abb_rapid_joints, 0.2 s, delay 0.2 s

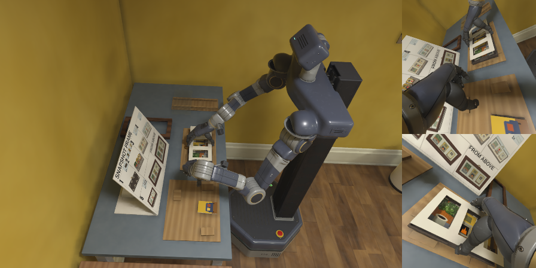R joints 21 40 -75 107 9 -93 61, 454 -10 847, 1 6 -100, 100 1 1, 96, tips 15 -17 120, 21 111 122, 4 109 123, -12 109 120, -28 103 103. L joints 31 39 -14 91 53 -115 -60, 474 243 903, 0 -1 -100, -36 93 -1, 39, tips 15 -10 125, 15 -84 126, 6 -44 74, -10 -41 66, -22 -39 59. Torso joints 536. Base. Camera 480 993 1951, -2 -70 -72, -100 -2 4
T_ROB_R: MoveAbsJ [21.2,40.4,-74.8,106.8,9.4,-92.9,61.4], vmax, fine, tool0;
T_ROB_R: g_MoveTo 96.0;
T_ROB_R: Set_thumb [15.1,-17.3,119.5];
T_ROB_R: Set_index [21.3,110.6,121.8];
T_ROB_R: Set_middle [3.9,109.1,123.1];
T_ROB_R: Set_ring [-12.3,109.2,120.4];
T_ROB_R: Set_little [-27.8,103.0,102.7];
T_ROB_L: MoveAbsJ [31.4,38.8,-13.6,90.6,52.6,-115.4,-60.2], vmax, fine, tool0;
T_ROB_L: g_MoveTo 39.1;
T_ROB_L: Set_thumb [14.7,-9.8,124.5];
T_ROB_L: Set_index [15.1,-84.2,125.6];
T_ROB_L: Set_middle [6.2,-43.6,74.1];
T_ROB_L: Set_ring [-9.7,-40.5,65.8];
T_ROB_L: Set_little [-21.5,-39.2,59.5];
Set_torso [536.1];
Set_base [0.0,0.0,0.0];

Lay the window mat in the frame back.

T_ROB_R: MoveAbsJ [21.9,39.8,-75.2,106.7,9.1,-92.0,61.2], vmax, fine, tool0;
T_ROB_R: Set_thumb [15.1,-13.3,120.5];
T_ROB_R: Set_index [20.3,104.6,123.8];
T_ROB_R: Set_middle [3.9,108.1,123.2];
T_ROB_R: Set_ring [-12.3,107.2,121.4];
T_ROB_R: Set_little [-27.8,102.8,102.8];
T_ROB_L: Set_thumb [14.6,-10.5,124.5];
T_ROB_L: Set_index [15.1,-84.4,125.6];
T_ROB_L: Set_middle [6.2,-43.6,73.9];
T_ROB_L: Set_ring [-9.7,-40.5,65.9];
T_ROB_L: Set_little [-20.9,-39.3,59.1];
Set_base [0.0,-0.1,0.0];
